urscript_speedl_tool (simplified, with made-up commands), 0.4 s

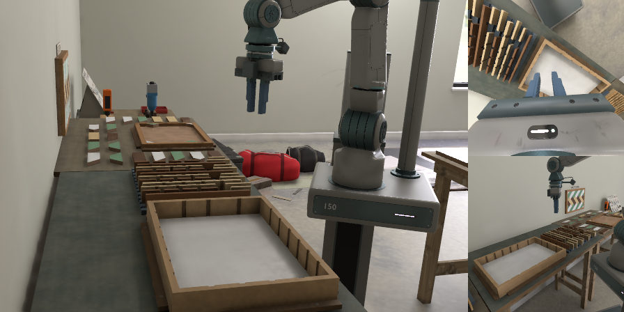R 65 212 1238, 0 100 0, 78 0 -62, 23. Base. Camera 502, 1 26 96, 100 -5 0

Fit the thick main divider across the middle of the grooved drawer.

speedl(in_tool([0.016, -0.246, 0.003, -0.01, 0.01, 0.41]), a=5)
rq_move(202)
set_base([0.000, 0.000, 0.000])
